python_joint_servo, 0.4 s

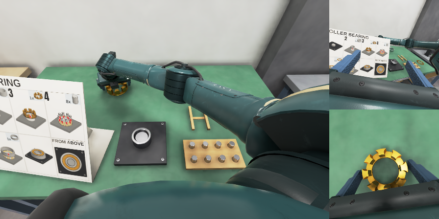R joints 70 6 -72 35 -138 60 50, 721 -151 23, 51 -14 -85, -25 -97 0, 110. L joints -24 36 62 131 130 -78 139, 288 317 309, 56 -83 -7, -83 -56 3, 110. Torso joints 430. Base. Head -31 48. Camera 97 -41 497, 57 -35 -74, -52 -85 0
right.servo_j([1.223, 0.108, -1.250, 0.617, -2.416, 1.055, 0.867])
right.gripper.move(0.110)
left.servo_j([-0.417, 0.620, 1.086, 2.293, 2.273, -1.360, 2.428])
left.gripper.move(0.110)
torso.move(0.430)
base.move(0.000, 0.000, 0.000)
head.move(-0.550, 0.831)

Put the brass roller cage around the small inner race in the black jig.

right.servo_j([1.222, 0.113, -1.251, 0.625, -2.417, 1.058, 0.869])
right.gripper.move(0.087)
head.move(-0.548, 0.830)
